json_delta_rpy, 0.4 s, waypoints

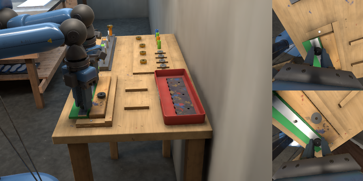R 510 53 47, -1 0 -100, 97 -24 -1, 25. L 450 222 47, 1 0 -100, 98 -19 1, 25. Base. Camera 927 -585 492, -31 82 -48, 94 33 -4

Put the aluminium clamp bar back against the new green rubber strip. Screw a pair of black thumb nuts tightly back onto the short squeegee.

{"right": {"position": {"x": 2.2, "y": -0.3, "z": 0.7}, "rotation": {"roll": 0.1, "pitch": -0.5, "yaw": -1.6}, "grip": 0.00}, "left": {"position": {"x": -2.8, "y": -0.4, "z": 0.1}, "rotation": {"roll": -0.1, "pitch": 0.5, "yaw": -10.7}, "grip": 0.00}, "base": {"forward": 0.0, "left": -0.1, "turn_left": 0.0}}
